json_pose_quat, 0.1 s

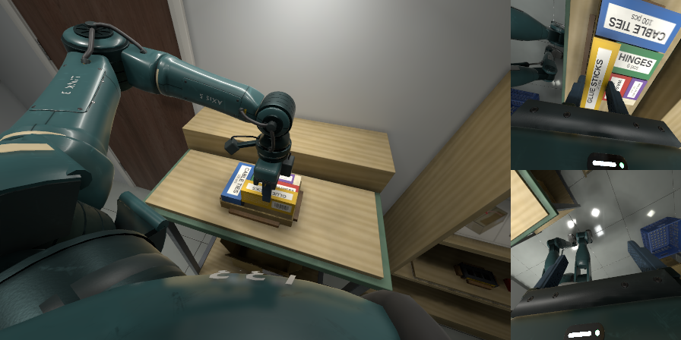R 292 -297 271, 0 0 -100, 0 -100 0, 110. L 373 187 124, 0 1 -100, 96 26 0, 38. Base. Head 34 46. Camera 97 45 510, 58 39 -71, 56 -83 0
{"right": {"position": [0.292, -0.297, 0.271], "rotation": [0.000, -1.000, 0.001, 0.000], "gripper": 0.110}, "left": {"position": [0.373, 0.187, 0.124], "rotation": [0.002, -0.607, -0.795, -0.002], "gripper": 0.038}, "base": [0.000, 0.000, 0.000], "head": [0.589, 0.796]}

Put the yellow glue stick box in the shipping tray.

{"left": {"position": [0.373, 0.188, 0.119], "rotation": [0.002, -0.606, -0.795, -0.001], "gripper": 0.027}, "head": [0.586, 0.796]}
